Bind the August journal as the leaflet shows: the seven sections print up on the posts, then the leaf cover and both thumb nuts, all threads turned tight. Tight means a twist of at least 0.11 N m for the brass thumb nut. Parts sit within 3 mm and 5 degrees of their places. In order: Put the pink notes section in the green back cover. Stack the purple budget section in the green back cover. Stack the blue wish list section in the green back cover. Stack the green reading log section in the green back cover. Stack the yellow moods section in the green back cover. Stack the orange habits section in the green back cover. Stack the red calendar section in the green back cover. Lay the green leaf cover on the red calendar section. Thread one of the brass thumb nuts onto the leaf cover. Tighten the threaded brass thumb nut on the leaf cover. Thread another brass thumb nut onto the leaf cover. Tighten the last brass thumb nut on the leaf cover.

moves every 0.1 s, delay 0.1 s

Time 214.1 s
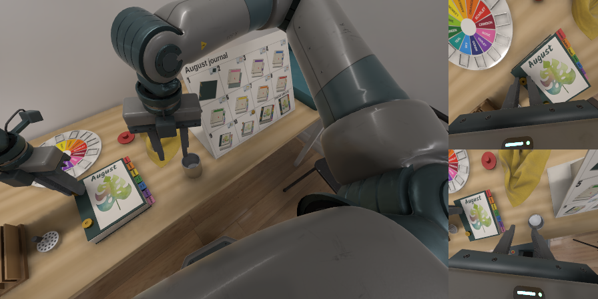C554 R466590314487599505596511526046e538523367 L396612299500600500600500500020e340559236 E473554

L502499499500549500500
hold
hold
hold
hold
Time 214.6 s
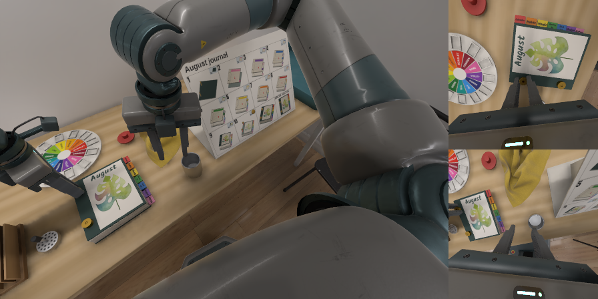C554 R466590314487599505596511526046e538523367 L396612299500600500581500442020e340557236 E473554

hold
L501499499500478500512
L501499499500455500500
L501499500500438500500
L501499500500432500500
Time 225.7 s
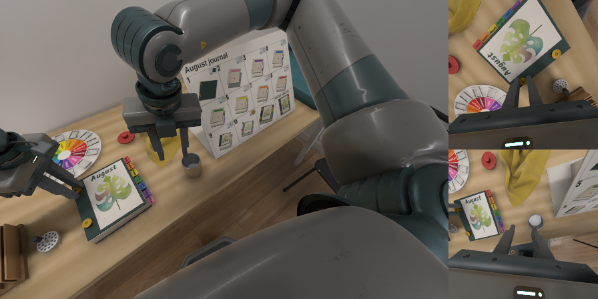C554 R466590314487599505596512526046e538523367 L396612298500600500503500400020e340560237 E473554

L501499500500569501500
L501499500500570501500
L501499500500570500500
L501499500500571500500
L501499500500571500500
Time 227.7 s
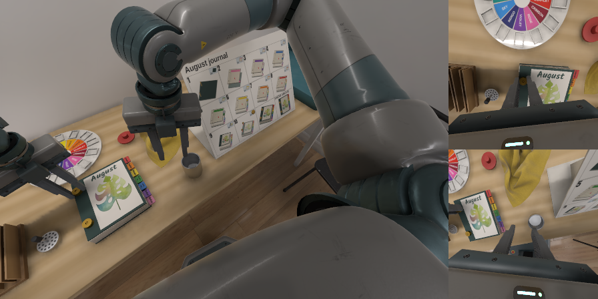C554 R466590314487599505596511526046e538523367 L396613299499600500570500571020e340559237 E473554

L502499499500571500500e500498500
L502499499500571500500
L502499499499570500500
L501499499499567500500
L501499499500548500500
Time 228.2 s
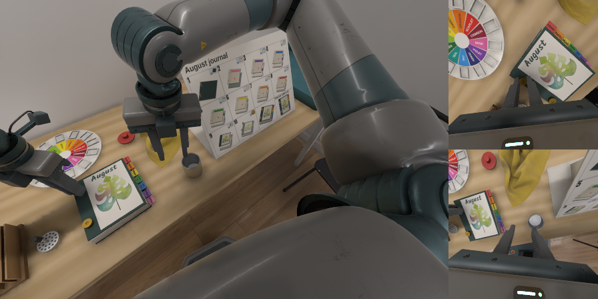C554 R466590314487599505596511526046e538523367 L396613299500600501598500480020e340558236 E473554

L501499499500527500500
L501499499500511500500
hold
hold
hold
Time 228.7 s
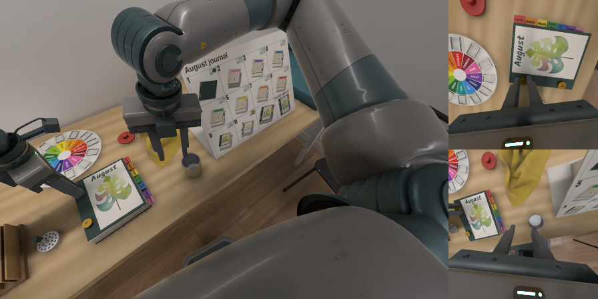C554 R466590314487599505596512526046e538523367 L396613299500600500581500441020e340558236 E473554

hold
L501499499500478500511
L501499499500456500500
L501499499500439500500e500499501
L501499500500432500500
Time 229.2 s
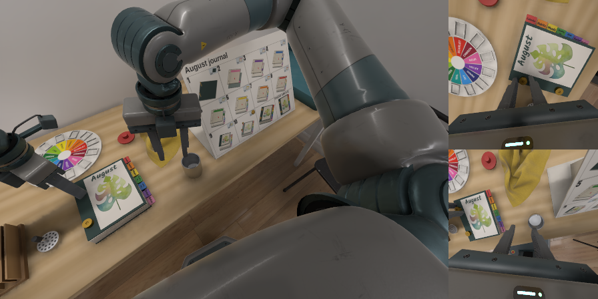C554 R466590314487599505596512526046e538523368 L396613298500600500594500466031e340559236 E473554

L501499500500430500500
L501499500500430500500
L501499500500430500500
L501499500500430500500
L501499499500429500500
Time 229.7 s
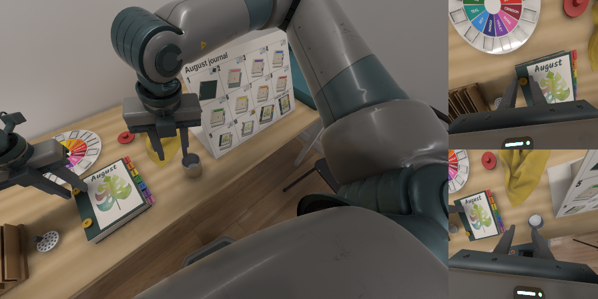C554 R466590314487599505596512526046e538523368 L396613299500600500581500559031e340559236 E473554

L501499499500429500500e501499502
L501499499500429500500
L501499500500430500500
L501499500500430500500
L501499500500429500500
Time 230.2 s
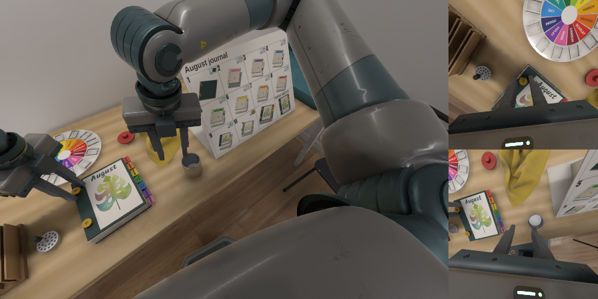C554 R466590314487599505596512526046e538523368 L396613299500600500495500600031e340559236 E473554

L501499499500429500500
L502499499500429500500
L502499499500430500500e500499501
L501499499500430500500
L501499500500430500500
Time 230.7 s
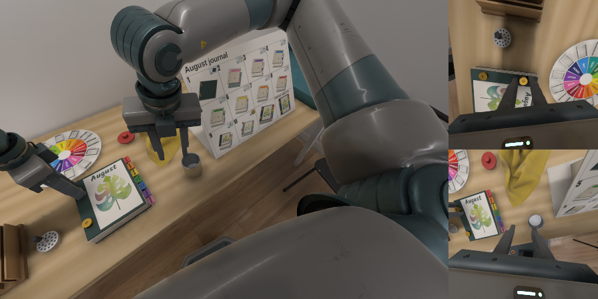C554 R466590314487599505596512526046e538523368 L396613298500600501413500550031e340559236 E473554

L501499500500429500500
L501499500500429500500
L501499499500429500500
L501499499500430500500
L501499499500430500500e500499501
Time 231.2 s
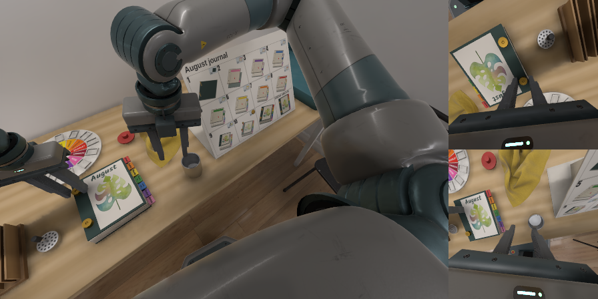C554 R466590314487599505596512526046e538523367 L396613298500600500411500454031e340560237 E473554

L502499500500430500500
L501499500500429500500
L501499500501429500500
L501499499501433500500
L501499499501452500500
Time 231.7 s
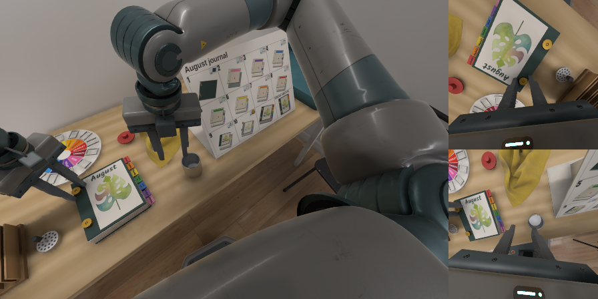C554 R466590314487599505596512526046e538523367 L396613299499600500490500400031e340560237 E473554

L501499499500473500500
hold
L502499500500496500469
hold
hold
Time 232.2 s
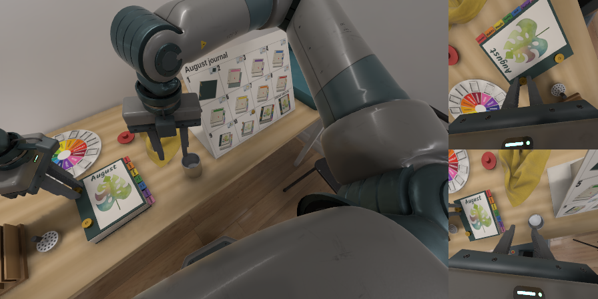C554 R466590314487599505596512526046e538523367 L396613298499600500523500403020e340560237 E473554

hold
L501499500500504500500
L501499500500521500500
L501500500500541500500
L501501500500556500500
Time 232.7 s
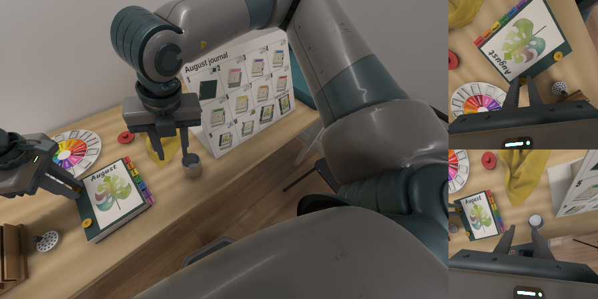C554 R466590314487599505596512526046e538523368 L396613299500600500511500401020e340560237 E473554

L501501500500563500500e500498500
L501502500500566500500
L501502500500567500500
L501502500500567500500
L501502500500567500500
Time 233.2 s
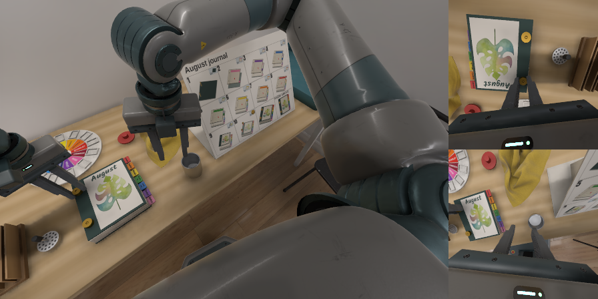C554 R466590314487599505596512526046e537524368 L396613299500600500430500429020e340560237 E473554

L501502500500567500500
L501502499500566500500
L501502499500566501500
L501502499500566501500e500498501
L501502500500561501500
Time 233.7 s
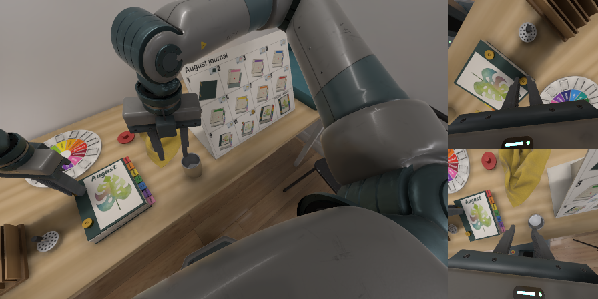C554 R466590314487599505596512526046e537524368 L396613299500600500401500514020e340560236 E473554

L501502500500556500500
L501502500500552500500
L501502500500550500500
L501502500500549500500
L501502499500549500500
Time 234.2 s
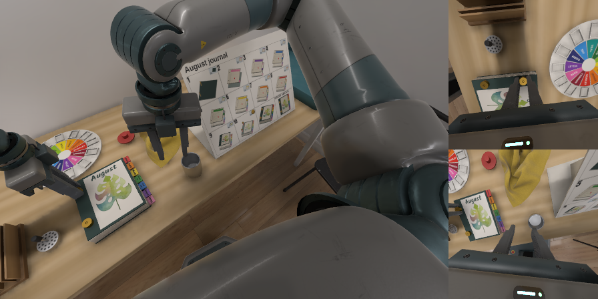C554 R466590314487599505596512526046e538523368 L396613299500600500439500580020e340559237 E473554

L501502499500549501500
L501502499500549501500
L501502499500549501500
L501502500500549500500e500499500
L501502500500549500500
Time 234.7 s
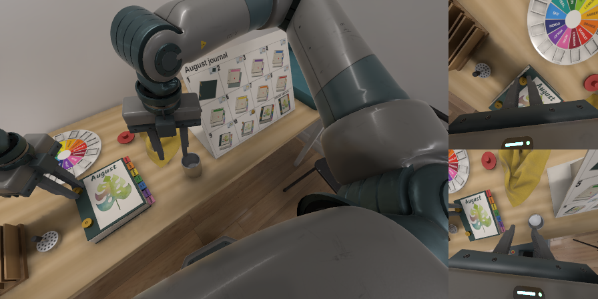C554 R466590314487599505596512526046e538523368 L396613299500600500504500600020e340559237 E473554

L501502499500549500500
L501502499500549500500
L501502499500549500500
L501502499500548500500
L501502499500548500500
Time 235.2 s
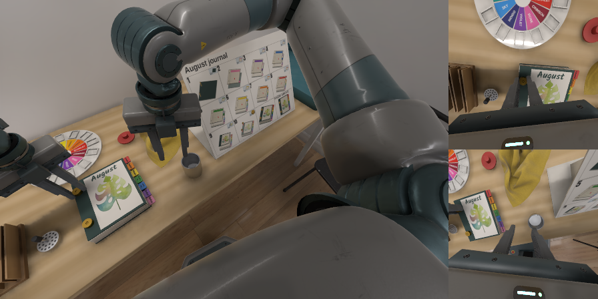C554 R466590314487599505596512526046e537524368 L396613299500600501567500574020e340559236 E473554

L501502499500549500500
L501502499500549500500
L501502499500549500500e500499500
L501502499500549501500
L501502499500549501500
